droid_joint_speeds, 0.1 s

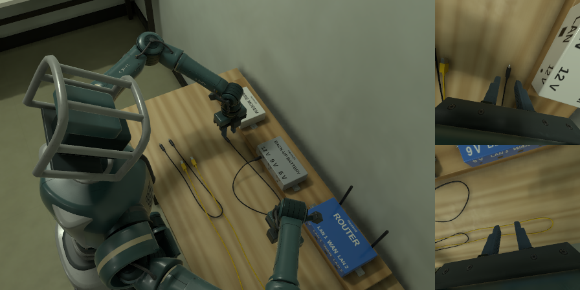R joints 117 59 -123 113 -81 76 -131, 419 -276 957, 0 1 -100, 0 -100 -1, 30. L joints 95 34 -115 86 -84 69 -34, 511 190 862, -1 1 -100, 99 11 -1, 31. Torso joints 389. Base. Camera 59 -538 2033, 27 49 -83, 89 -46 3

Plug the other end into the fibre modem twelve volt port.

[0.00, 0.00, 0.00, -0.01, 0.00, 0.00, -0.01, 0.73, -0.11, -0.04, -0.02, -0.07, -0.06, -0.08, -0.01, 0.72, 0.000, 0.000, 0.000, 0.00]
